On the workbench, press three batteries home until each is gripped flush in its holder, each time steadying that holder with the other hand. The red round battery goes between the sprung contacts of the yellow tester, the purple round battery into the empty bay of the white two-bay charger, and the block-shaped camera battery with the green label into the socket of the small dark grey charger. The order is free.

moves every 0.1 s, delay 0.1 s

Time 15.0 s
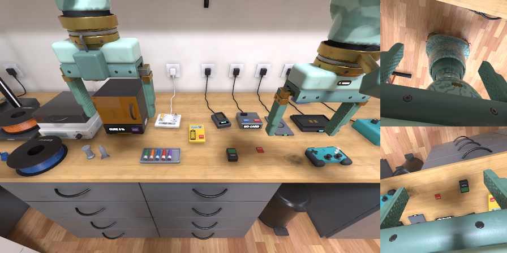C538 R558551311500600499400500500110e619515276 L470543316499600500600501499110e405498282

hold
R500501500 L500501500
R500505500e500504501 L500505500e500503500
R500510500e501509502 L500510500e500506500
R500515501e501514504 L500515500e499510501
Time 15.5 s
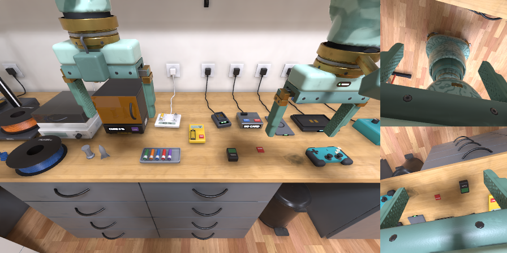C538 R558551310500600499400500500110e620515276 L470543315499600500600501500110e405497282

R500518501e502518505 L500518501e499514503
R500522500499500500500e503521505 L500522500499500500500e498518504
R500526500e503525506 L500526500e498521505
R500525500e503525507 L500525500e497521506
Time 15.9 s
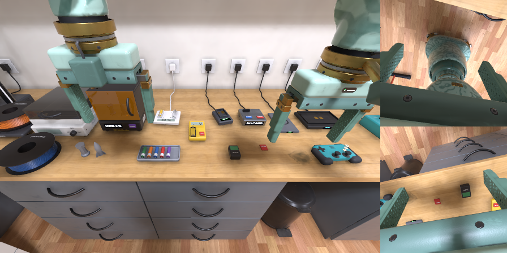C538 R558553305500600498400500500110e621514273 L470545311499600499600501499110e405495278

R500521500e503522506 L500521501e498519505
R500519499e502522506 L500521501499500500500e499520507
R500520499e502523507 L500525504498500500500e499523510
R500519500e502521506 L500527507498500500500e499524511
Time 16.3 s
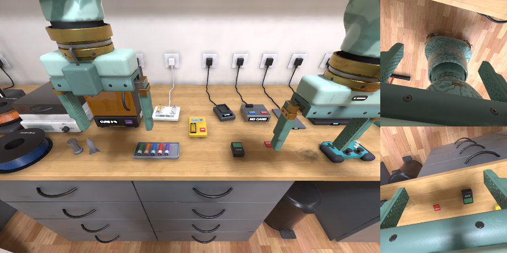C538 R558553301501600499400501500110e622516272 L470546308499600498600501500110e404496277

R500520500e502521506 L500529507497500500500e500526513
R499521499e502523507 L500530507497500500500e500528514
R499522500e502525508 L500532509496500500500e500529515
R500522500e502525508 L500533509496500500500e500530516
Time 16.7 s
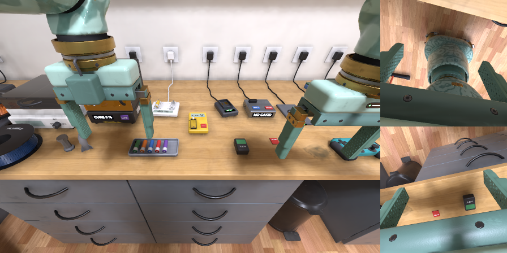C538 R558552296501600499400501500110e623516269 L470550306499600493600501500110e404498278

R500520499e502523507 L500530508497500500500e500528515
R500518499e502521507 L500527507497500500500e500525513
R500517499e502521507 L500526506497500500500e500525513
R500517499e502521507 L500527507497500500500e500525512
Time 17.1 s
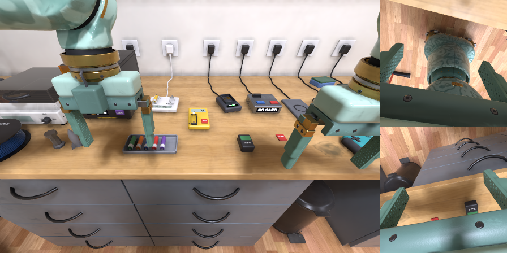C538 R558552291500600499400500500110e624517267 L470553304499599488600501500110e404500279

R500520499e502523508 L500531508497500500500e500528514
R500522500e502525509 L500534508496500500500e500531516
R500521499e502524509 L500532508496500500500e500530515
R500521499e502524509 L500532508496500500500e500530515
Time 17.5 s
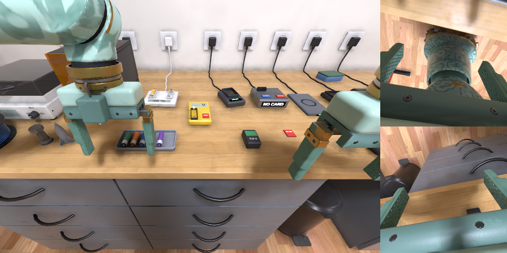C538 R558551285501600499400501500110e625517265 L470557302499598482600501500110e404503279

R500521498e502525509 L500532507497500500500e500531515
R500522499e502526510 L500534508496500500500e500532516
R500520499e501524510 L500532507496500500500e500530515
R500516498e501521509 L500527506497500500500e500526513
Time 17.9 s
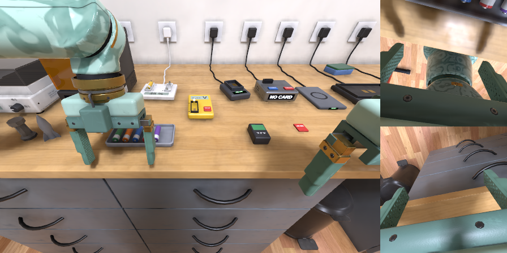C538 R558550278500600499400500500110e625517263 L470561299499597476600501499110e404506280

R500512498500500500500e500517507 L500520504498500500500e500520509
R500499499e500499500 L500499499501500500500
L500502498
hold
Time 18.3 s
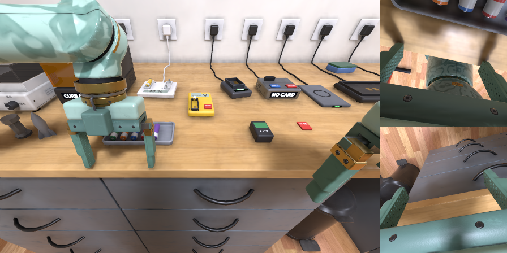C538 R558549277501600499400501500110e626517263 L470562299499597476600501499110e404506280

hold
hold
R499498506501502502500 L500496500
R498497513502505503500 L500491501501500500488e499499499
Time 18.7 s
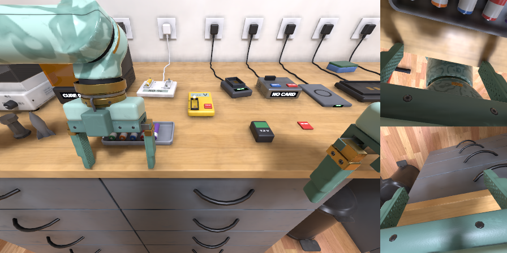C538 R558549278499600499400499501110e626517263 L470561299499597476600501499110e404506280

R496494520503509506500 L502485503504500500500e499501500
R494492527504512508500 L504484506507500500470e501499500
R494491531505514510500 L507489511511500500500e503496500
R494491531505514510500 L509493515515500500473e504497501
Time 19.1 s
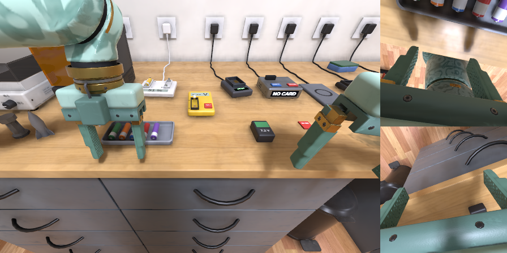C538 R556546289489599505402488518110e626519263 L472555301499599486600501500071e405505280

R494490530504514510500 L510496515517500500500
R494491532503514511500 L510498516517500500473
R494491532503513512500 L509497517518500500500
R494490531503513512500 L510495517518500500500
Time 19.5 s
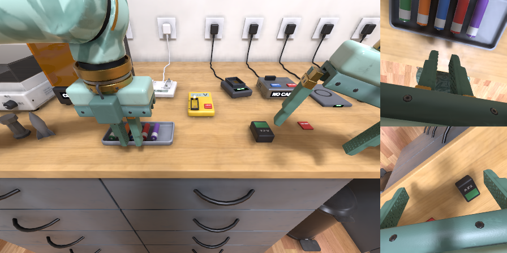C538 R553542303474596513411471536110e625522265 L476554309499599512600501500017e406504280

R494490531502513511500 L510495516517499499500
R494490532502513512500 L510496516517500499500
R493490531501513512500 L509496516518500500500
R494489531501513513500 L509495515517500500500
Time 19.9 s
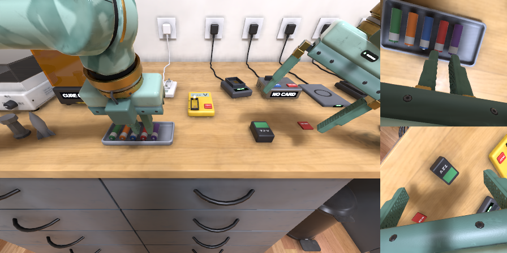C538 R550538317462590521426457552110e623525269 L481552316500593537600500501017e409503281

R492490531500513513500 L507495511513500500500
R490492531500512513500 L505497507508500500500
R484496531500512513500 L502498503504500499500
R478500531499512514500
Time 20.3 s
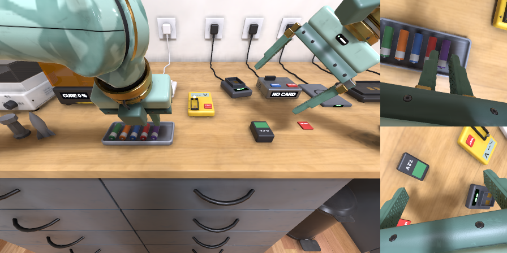C538 R545535331450582528447445565110e619528274 L483551320500587549600500501017e410503282

R474503531499511514500
R473504531499510514500
R473504531498510515500
R472504531498510515500
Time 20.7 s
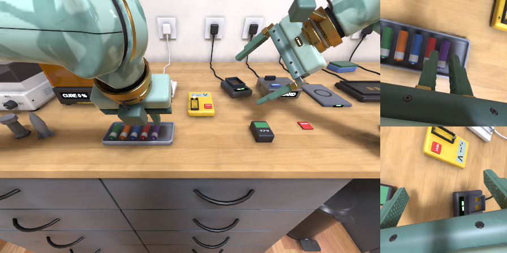C538 R533537347437569535474439574110e612535281 L483551320500587550600499501017e410503282

R472504531497510515500
R472504531497509515500
R472503531497509515500
R473503531497509515500
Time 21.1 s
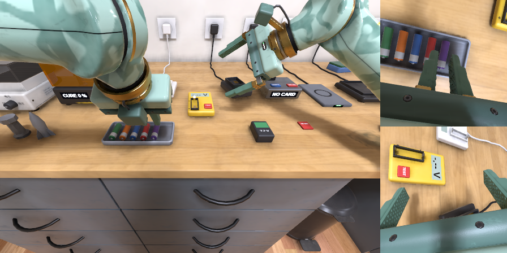C538 R522539359430559540495440580110e602542288 L483551320500587550600499501017e410503282

R473503530497508516500
R473504530496507516500
R473503530496507516500
R474502529496506515500
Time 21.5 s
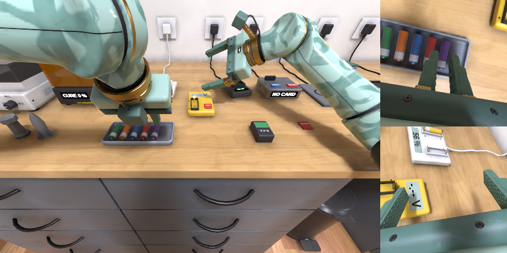C538 R511541372423545544515446583110e590547293 L483551320500587550600499501017e410503282

R501499500500500500500
hold
hold
R500499498
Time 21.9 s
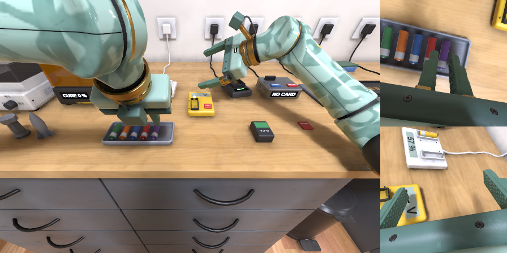C538 R511541372423545544516446583110e590547293 L483551320500587550600499501017e410503282

hold
R500499499
Re505493499
Re510484498
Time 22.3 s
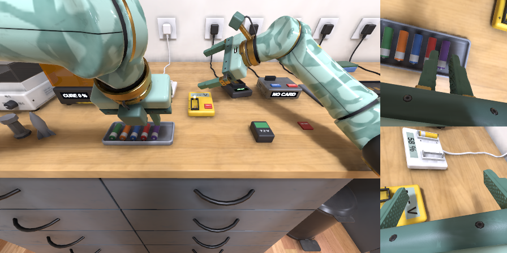C538 R511541372423545544516446583110e591546293 L483551320500587549600499500017e410503282

R500498499e512478497
Re510477496
Re508477496
Re507477496
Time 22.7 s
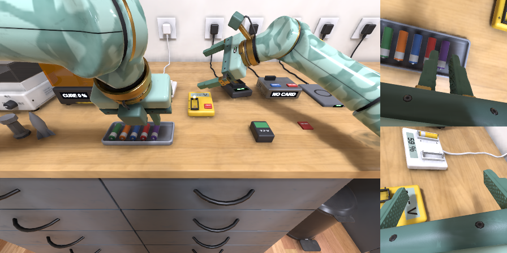C538 R511541372423545545516446583110e595537291 L483551320500587550600499501017e410503282

R500500499e506478496
Re504478496
Re502482497
hold
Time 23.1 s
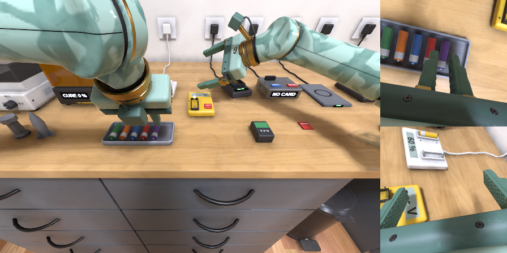C538 R511541372423545545516446583110e597528290 L483551320500587550600499501017e410503282

hold
R500499499
hold
hold
L501502501
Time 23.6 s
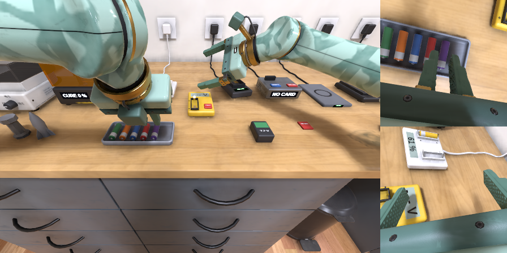C538 R511541372423545545516446583110e597527290 L483551320500587550600499501017e410503282

L502505504
L503509505501501501500
L503512505
L502511504
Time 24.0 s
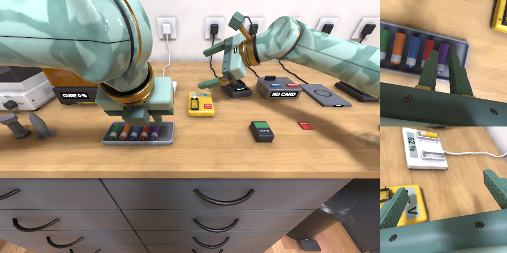C538 R511541372423546545516446583110e597527290 L484554322500587550600500500017e411506284

L501510501500501500500
L500508499
L500506499
hold
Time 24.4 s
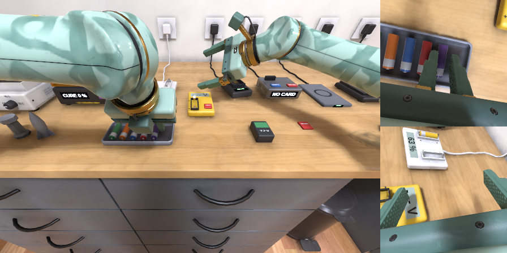C538 R511541372423546545516446583110e597527290 L484559323500587550600500499017e411508285

R500499499
L500499499500500500492
hold
hold
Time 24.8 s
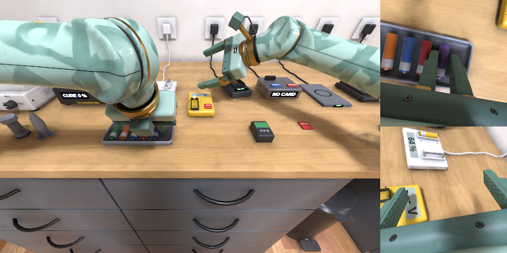C538 R511541372423546545516446583110e597527290 L484559323500587550600500499013e411508285

L500499499500500500495
hold
L500492499
L500483499
L500477499
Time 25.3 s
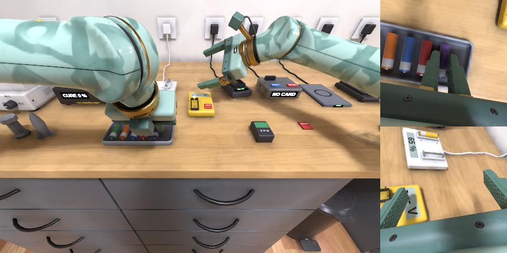C538 R511541372423546545516446583110e597527290 L484557323501587550600500499013e411506284

L500476499
L500483500
hold
hold
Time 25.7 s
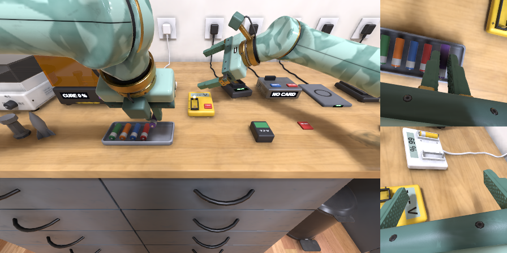C538 R511541372423545545516446583110e597527290 L484549323500587550600500499013e412503283

R497499499499501503500 L500495507
R493498499498502506500 L500491516
R487499500497503508500 L500486528
R482500502497503509500 L499481538501501500500
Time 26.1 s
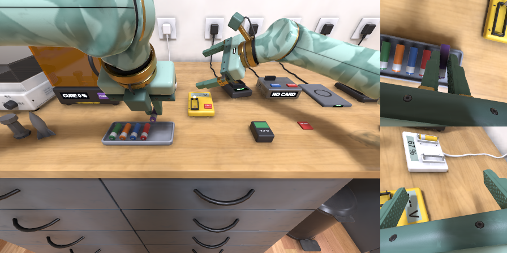C538 R509540372421542545521449583110e596529290 L485547328500587550600500499013e413503284

R478504506498503508500 L499478543
R476506511 L499478545501501500500
R474509513500500502500 L499485546501501500500
R475509514500500501500 L498494546502501499500
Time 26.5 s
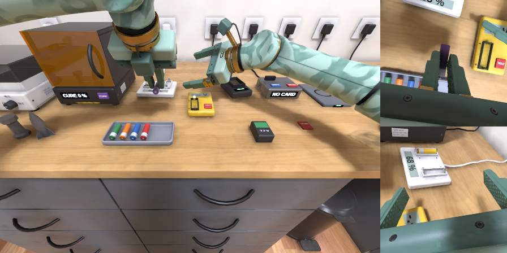C538 R499542376419536547528453584110e587533294 L484538347501587549600500498013e421506288

R477510513 L499504547502502499500
R480509511 L499511548
R487509507 L499515546502501500500
R494508504 L500515543
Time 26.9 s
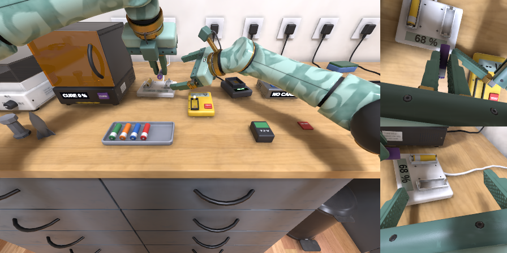C538 R490547381419536546528454584110e577536297 L484541367503587549600499496013e432513293

R497504502 L500511534
R498504501 L500507523502501501500
L499504512
R498504501
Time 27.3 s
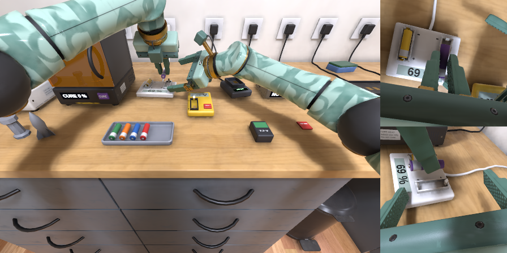C538 R489548382418535546528455585110e575537297 L484546380503587550600500494013e441517296

L499500501
hold
hold
L501505503
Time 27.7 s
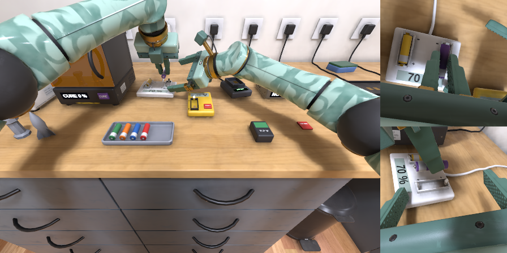C538 R489548382418535546528455585110e575537297 L484546381503587550600500494013e441518296

R498503501 L503510505
L504514505
R498502501 L503514504
L501512503
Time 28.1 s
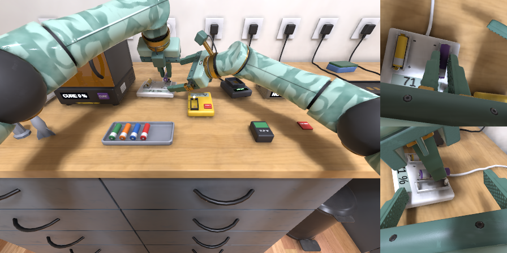C538 R489548382418535546528455585110e575537297 L485551383503587550600500494013e444521296

L500509501
L499506500
L499506500
hold
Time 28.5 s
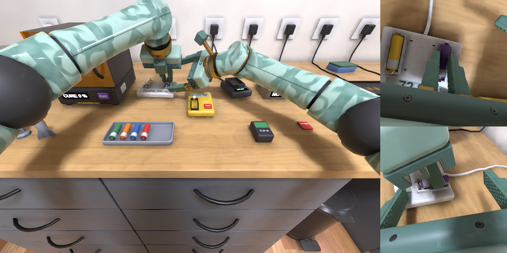C538 R489548382419536546528454585110e575537297 L486555383503586550600500494013e443522297

L500504501500500500510
L500504501499500500506
hold
hold
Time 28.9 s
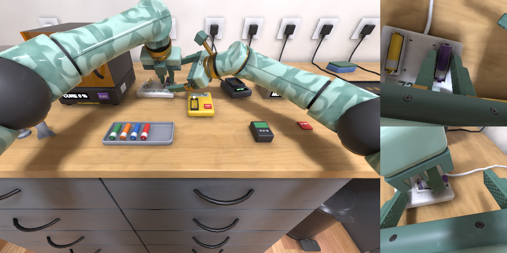C538 R489548382419536546528454585110e575537297 L486555383503587550600500494019e443522297

L500500500
L500494501
L500489502
L500491501
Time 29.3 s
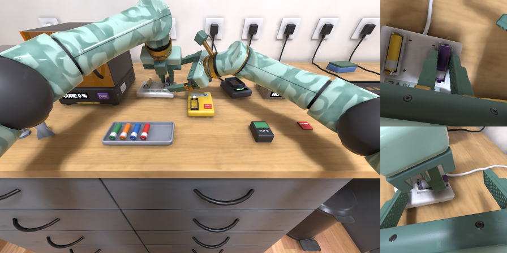C538 R489548382418536546528455585110e575537297 L486553383503587549600500494019e445521296

L500496500
hold
hold
L500500500501500500489
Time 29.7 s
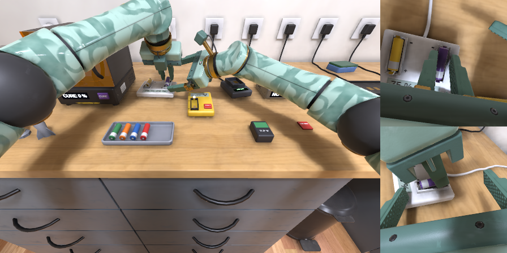C538 R489548382419536546528455585110e575537297 L486552383503587550600500494019e446521296

hold
L499500500
hold
hold
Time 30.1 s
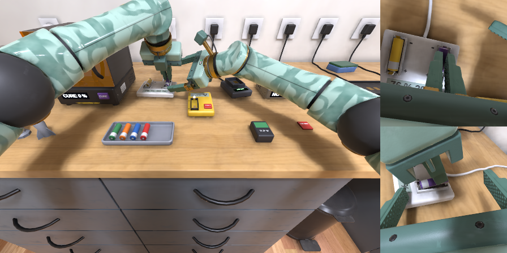C538 R489548382419536546528455585110e575537297 L486552384503586550600500494005e445521296

L500502500
L500504500
L500505500
L499505500
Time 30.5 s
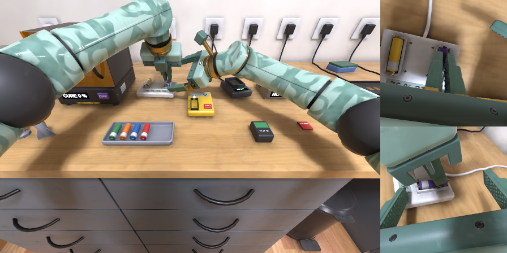C538 R489548382418536546528455585110e575537297 L486554384503586550600500494005e445522297

hold
hold
hold
R499499500 L500498499499500499500
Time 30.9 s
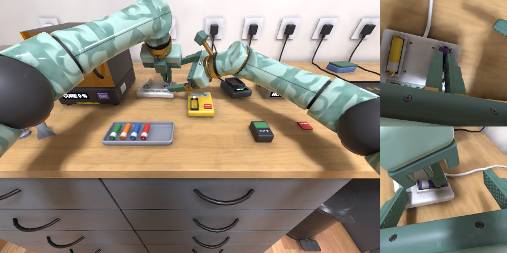C538 R489548382419536546528454585110e575537297 L486554384503586551600500494005e444522297

R502496498501501499484 L500492497
R510490492499501499500 L499486489
R519485485496502499460 L498485478499499500505
R529492476492503498460 L496491464e463489495
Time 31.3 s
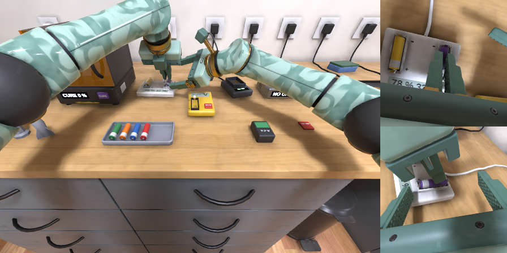C538 R492546379420537546528455585079e582533295 L485550380503587550600499494005e439519296

R536501469488504498460e545479483 L495498454498499500506
R540506466485505497460 L494502449497499500500
R539507466485505497472 L494503447497498500503
R531507472488504497500 L494503447497498500500
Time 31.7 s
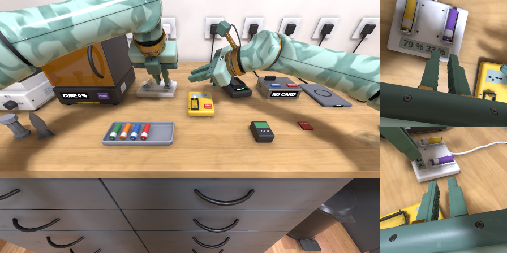C538 R507546367424548544533470589000e600525287 L483549361502587549600500496017e421515292

R521505481492503498500 L494502448497499500500
R511502490495501499500 L494502447496499500500
R504500496498500499500 L494503447496498500500
L494502449497498500500
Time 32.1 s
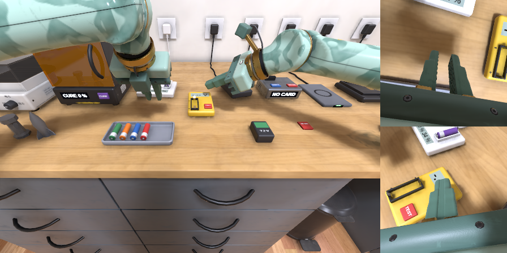C538 R515548360427554542536479591000e606523284 L480550339501588547600499498017e411510286

L495502451
L496501462497499500500
L497501475
L499501487
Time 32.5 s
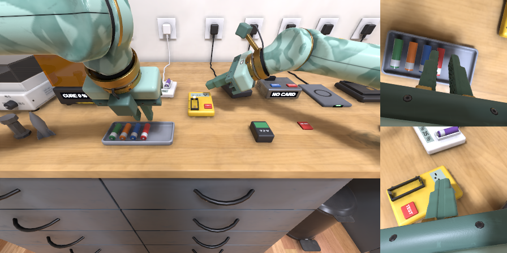C538 R515548360427554542536478591000e605523284 L478550321501589545600499500017e406505281

L500500495
hold
hold
hold
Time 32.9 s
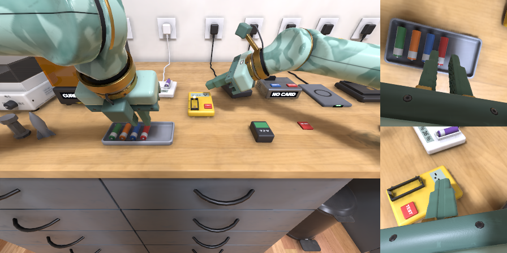C538 R515548360427554542536478591000e605523284 L478551319501590544600499500017e406505280

hold
R500499499 L500499499
R500498498 L500498498
hold
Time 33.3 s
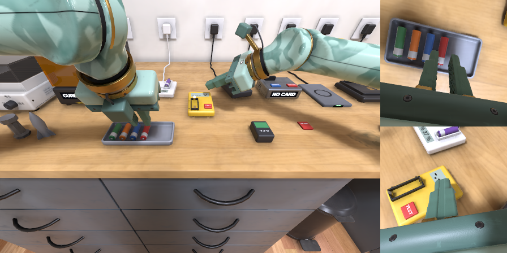C538 R515548360427554542536478591000e606522284 L478551319501590544600499500017e406505280

L500499499
hold
hold
L500503503
